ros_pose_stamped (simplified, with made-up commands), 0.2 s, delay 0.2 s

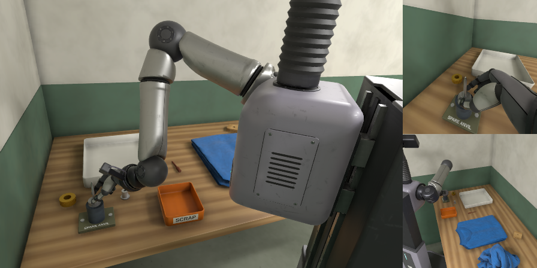R 471 -5 85, 55 43 -72, 62 -78 0, 11, tips 13 23 105, 13 56 106, 5 37 62, -8 34 55. Base. Camera 68 414 526, 27 -86 -43, -94 -33 7
pose: {position: {x: 0.4709, y: -0.0051, z: 0.0851}, orientation: {x: -0.876, y: -0.305, z: -0.354, w: 0.123}}
gripper: {position: 0.0110}
thumb: {thumb_x: 0.0128, thumb_y: 0.0229, thumb_z: 0.1045}
index: {index_x: 0.0131, index_y: 0.0563, index_z: 0.1056}
middle: {middle_x: 0.0055, middle_y: 0.0365, middle_z: 0.0620}
ring: {ring_x: -0.0080, ring_y: 0.0338, ring_z: 0.0551}
base: {forward: 0.0000, left: 0.0000, turn_left: 0.000}

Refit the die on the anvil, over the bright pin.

pose: {position: {x: 0.4536, y: -0.0264, z: 0.1068}, orientation: {x: -0.875, y: -0.307, z: -0.354, w: 0.124}}
gripper: {position: 0.0170}
thumb: {thumb_x: 0.0128, thumb_y: 0.0179, thumb_z: 0.1045}
index: {index_x: 0.0131, index_y: 0.0608, index_z: 0.1056}
middle: {middle_x: 0.0054, middle_y: 0.0364, middle_z: 0.0620}
ring: {ring_x: -0.0081, ring_y: 0.0338, ring_z: 0.0549}
base: {forward: 0.0001, left: 0.0000, turn_left: 0.000}
